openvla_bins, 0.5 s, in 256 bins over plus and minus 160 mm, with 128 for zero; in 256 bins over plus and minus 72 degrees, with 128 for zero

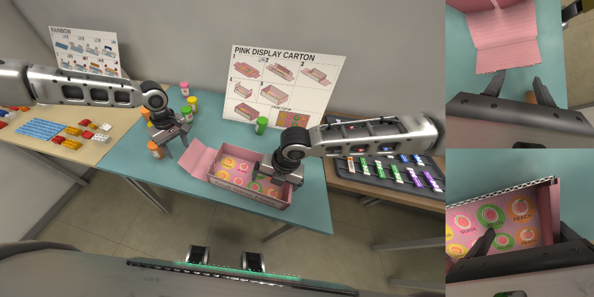R 165 118 499, 1 62 78, 92 30 -25, 109. L -161 5 533, 8 66 75, -71 56 -43, 58. Base. Head 6 52. Camera 481, 0 -62 -79

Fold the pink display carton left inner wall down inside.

128 128 128 128 128 128 255 163 110 97 133 153 153 141 128 128 128 128 128
